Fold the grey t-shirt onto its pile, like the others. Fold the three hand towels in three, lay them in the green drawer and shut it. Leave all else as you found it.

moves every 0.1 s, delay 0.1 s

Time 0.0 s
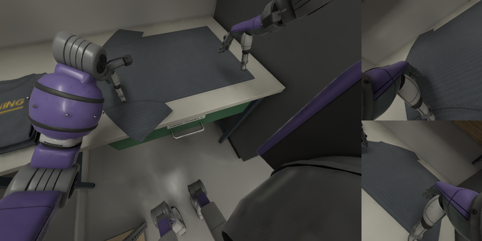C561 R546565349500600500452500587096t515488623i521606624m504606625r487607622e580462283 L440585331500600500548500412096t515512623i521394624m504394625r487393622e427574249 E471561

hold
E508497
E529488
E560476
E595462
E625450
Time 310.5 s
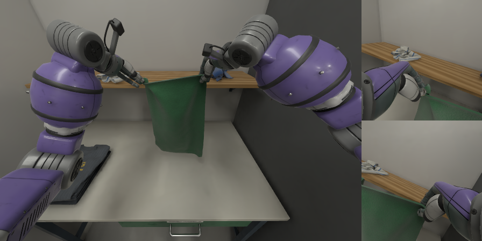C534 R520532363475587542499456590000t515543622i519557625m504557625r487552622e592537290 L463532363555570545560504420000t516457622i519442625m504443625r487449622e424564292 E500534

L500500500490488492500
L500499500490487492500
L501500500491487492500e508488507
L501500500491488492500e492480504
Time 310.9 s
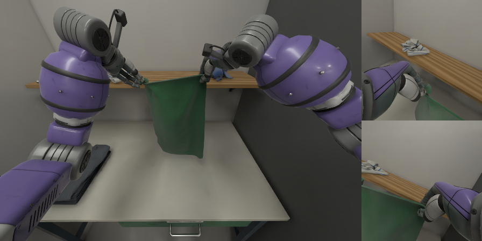C534 R520532363475587542499456590000t515543622i519557625m504557625r487552622e592537290 L463532363555570545573487433000t516457622i519442625m504443625r487449622e429561295 E500534

L500500500490488492500e479472501
L498499500490488493500e477469499
L498500499494493496500
hold
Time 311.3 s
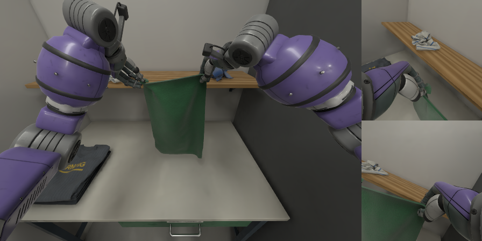C534 R520532363475587542499456590000t515543622i519557625m504557625r487552622e592537290 L463532363555570546581470449000t516457622i519442625m504443625r487449622e424551296 E500534

hold
L500499500500500499500
hold
L500500500
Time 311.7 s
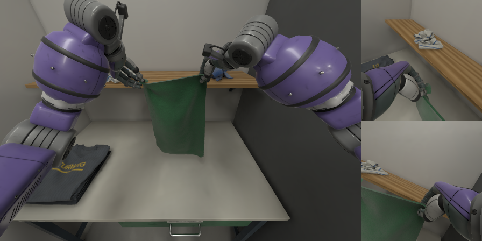C534 R520532363475587542499456590000t515543622i519557625m504557625r487552622e592537289 L463532363555570545581468452000t516457622i519442625m504443625r487449622e423549296 E500534

hold
hold
hold
L501500500
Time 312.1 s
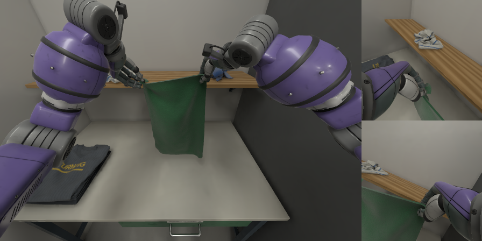C534 R520532363475587542499456590000t515543622i519557625m504557625r487552622e592537290 L463533363555570545581467452000t516457622i519442625m504443625r487449622e423550296 E500534

hold
hold
hold
hold
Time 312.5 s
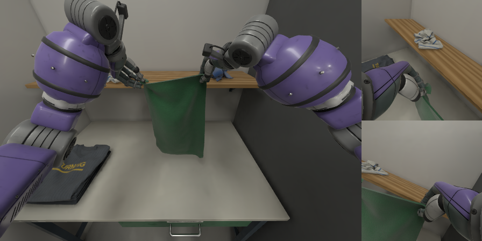C534 R520532363475587542499456590000t515543622i519557625m504557625r487552622e592537290 L463533363555570545581468452000t516457622i519442625m504443625r487449622e423550296 E500534

hold
hold
hold
hold
